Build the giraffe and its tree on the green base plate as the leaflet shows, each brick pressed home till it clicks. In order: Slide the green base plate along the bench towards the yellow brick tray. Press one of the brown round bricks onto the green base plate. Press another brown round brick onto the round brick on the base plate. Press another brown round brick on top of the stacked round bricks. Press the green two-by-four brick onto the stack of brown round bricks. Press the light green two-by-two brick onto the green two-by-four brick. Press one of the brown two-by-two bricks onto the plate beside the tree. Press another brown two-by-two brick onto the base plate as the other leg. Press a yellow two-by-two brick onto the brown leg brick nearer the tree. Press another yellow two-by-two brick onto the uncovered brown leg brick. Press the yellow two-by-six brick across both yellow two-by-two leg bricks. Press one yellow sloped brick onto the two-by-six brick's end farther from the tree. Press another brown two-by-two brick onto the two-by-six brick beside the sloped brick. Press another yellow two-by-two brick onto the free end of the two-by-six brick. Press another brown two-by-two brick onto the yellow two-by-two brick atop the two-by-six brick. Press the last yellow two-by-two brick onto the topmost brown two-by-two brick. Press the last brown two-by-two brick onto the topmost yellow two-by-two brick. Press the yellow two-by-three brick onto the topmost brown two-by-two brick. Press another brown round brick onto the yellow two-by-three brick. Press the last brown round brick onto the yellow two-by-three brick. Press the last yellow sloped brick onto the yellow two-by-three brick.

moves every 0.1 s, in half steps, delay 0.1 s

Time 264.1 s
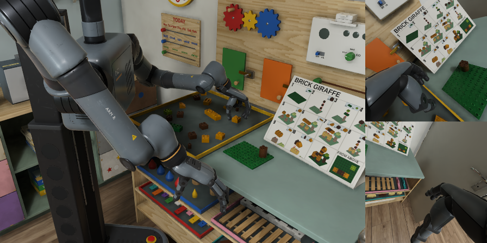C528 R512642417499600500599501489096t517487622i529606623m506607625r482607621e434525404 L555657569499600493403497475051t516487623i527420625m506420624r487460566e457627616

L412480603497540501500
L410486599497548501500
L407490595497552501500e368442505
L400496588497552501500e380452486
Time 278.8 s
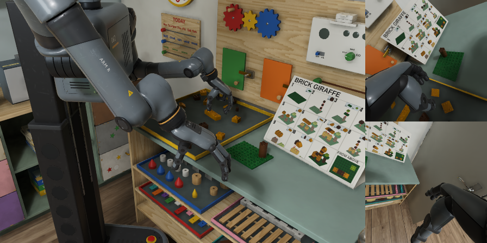C528 R512618417499600500599501489096t517487622i529606623m506607625r482607621e434501404 L532650563480598503404481479051t517487623i527420624m506420624r487460566e439617601

L395546566525436502500
L398552565525438502500
L402554563525438502500e426486478
L411556557523444501500e440488478
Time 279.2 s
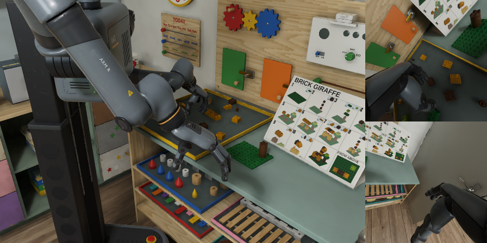C528 R512618417499600500599501489096t517487622i529606623m506607625r482607621e434501404 L510660578477597510424488436051t517487623i527420624m506420624r487460566e420614597

L425556549522454500500
L443554537517466499500
L462550525512476500500
L479538515507486500500
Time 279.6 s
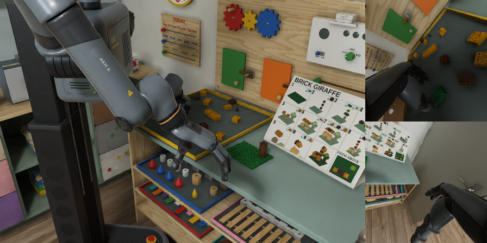C528 R512618417499600500599501489096t517487622i529606623m506607625r482607621e434501404 L496671587474595515448500415051t517487623i527420624m506420624r487460566e412613592

L491526506503494499500
hold
L500504500
hold
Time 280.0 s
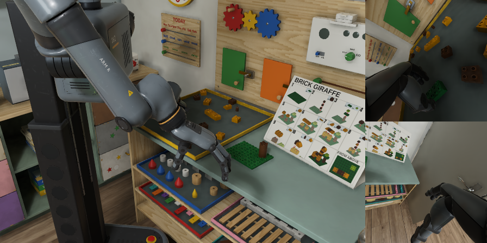C528 R512618417499600500599501489096t517487622i529606623m506607625r482607621e434501404 L494676589474595516452501412051t517487623i527420624m506420624r487460566e411613591

hold
hold
L500512500t500495500i500505500m500504500
L498524499499498502500
L498528499t500495500m500504500
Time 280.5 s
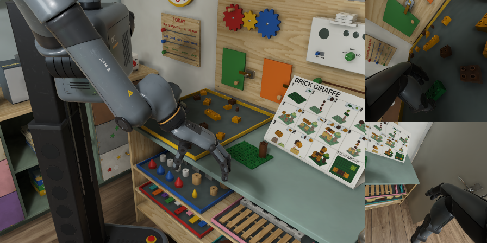C528 R512618417499600500599501489096t517487622i529606623m506607625r482607621e434501404 L494678588473595515452501412045t517484623i526423624m506422624r487460566e412614590

L500526500t500496500i500504500m500504500
L499520502t500496500i500504500m500504500
L499512502m500504500e504498505
Lt500496500i500504500m500504500
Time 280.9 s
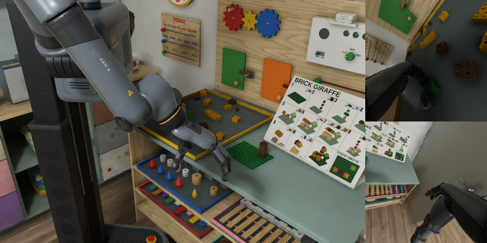C528 R512618417499600500599501489096t517487622i529606623m506607625r482607621e434501404 L493683589473595515453501412036t517480623i526427624m506427624r487460566e413615590

Lt500496500i500504500m500504500
Lt500496500m500504500
Lt500496500i500504500m500504500
Lt500501500i500504500m500499500
Lt501493499i500502500m500503499
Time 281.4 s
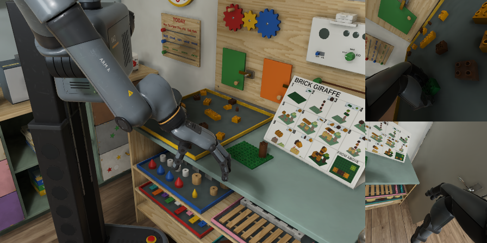C528 R512618417499600500599501489096t517487622i529606623m506607625r482607621e434501404 L493683589473595515453501412029t517477624i526431624m506431625r487460566e413614590

Lt502477493i499509497m500510496r500499498
Lt504462485i499516495m500517493r500500497
Lt505460482i498519493m500519492
Lt505461483i498520493m500520492r500500497
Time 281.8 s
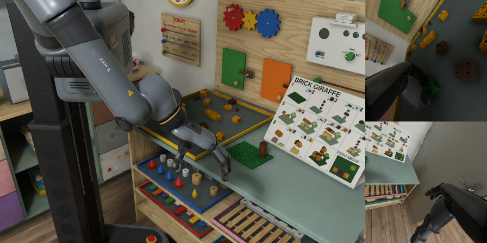C528 R512618417499600500599501489096t517487622i529606623m506607625r482607621e434501404 L493683589473595515453501412026t516473623i525432624m506431624r487460564e413614590

Li498521493r500500497
hold
L500498500r500500497
L500486500
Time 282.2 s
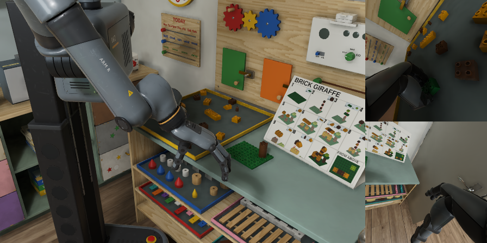C528 R512618417499600500599501489096t517487622i529606623m506607625r482607621e434501404 L493683589473595515453501412025t516473623i525432624m506432624r487460561e413614590

L501468498
L512452493500506500500r500499498
L529444485497516501500
L559446472493532503500e541508524
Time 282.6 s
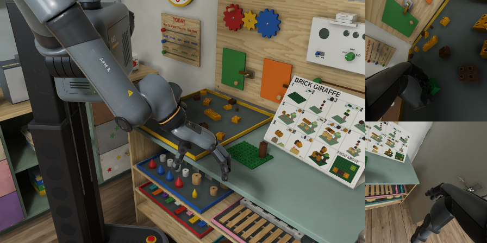C528 R512618417499600500599501489096t517487622i529606623m506607625r482607621e434501404 L496673587474595516448500415025t516473623i525432624m506432624r487459558e413614592

L587452459491546506500r500499498e569518530
L605460449488554507500e586522525
L611468443488554507500e596520517
L610476440491550506500e603520507
